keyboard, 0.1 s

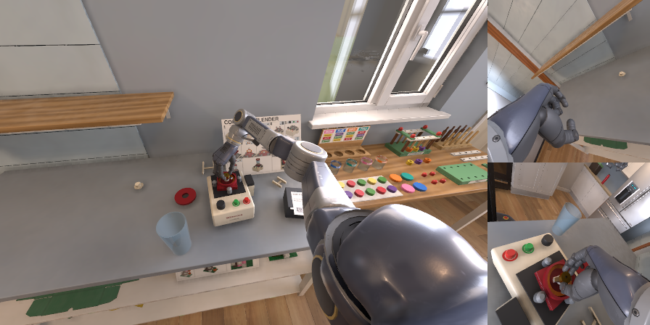R -73 506 535, 0 100 0, -76 0 -65, 21, tips 15 28 124, 24 63 126, 6 65 125, -10 40 66, -22 39 59. L -510 322 118, -21 94 27, 57 34 -75, 15, tips 17 -25 106, 17 -68 108, 6 -44 74, -10 -40 66, -21 -39 59. Base. Head -33 39. Camera 655, 0 64 77, 100 0 0

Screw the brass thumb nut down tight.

R> e6
